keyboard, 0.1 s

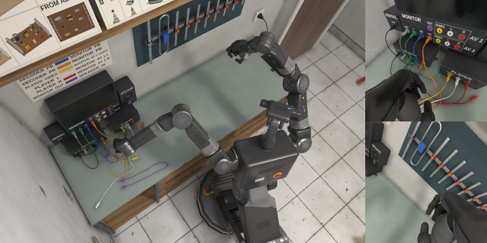R 323 1076 889, 0 100 0, -71 0 70, 8, tips 18 31 106, 18 64 108, 7 43 74, -10 40 66, -22 39 60. L -222 1442 586, 33 84 43, 94 -30 -12, 8, tips 18 -30 106, 18 -63 108, 6 -44 74, -10 -40 66, -22 -39 59. Base. Camera 1604, 6 89 45, 100 -6 0

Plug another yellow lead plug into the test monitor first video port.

L> d1 r1 s7 i1 e7 j2 x1
